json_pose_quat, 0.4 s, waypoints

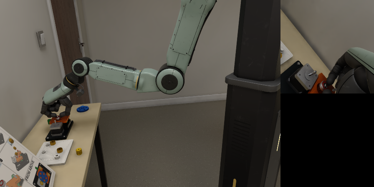R 557 355 902, 25 -6 -97, 53 84 8, 2, tips 22 40 129, 25 69 127, 8 53 89, -13 48 79. Base. Camera -307 644 1313, 69 -62 -36, -68 -73 -6
{"arm": {"position": [0.557, 0.355, 0.902], "rotation": [0.130, 0.281, 0.951, 0.005], "gripper": 0.002, "thumb": [0.022, 0.040, 0.129], "index": [0.025, 0.069, 0.127], "middle": [0.008, 0.053, 0.089], "ring": [-0.013, 0.048, 0.079]}, "base": [0.000, 0.000, 0.000]}

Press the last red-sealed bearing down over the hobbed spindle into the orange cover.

{"arm": {"position": [0.555, 0.354, 0.874], "rotation": [0.128, 0.279, 0.952, -0.003], "gripper": 0.001, "thumb": [0.022, 0.046, 0.128], "index": [0.025, 0.069, 0.129], "middle": [0.008, 0.052, 0.083], "ring": [-0.013, 0.049, 0.073]}}
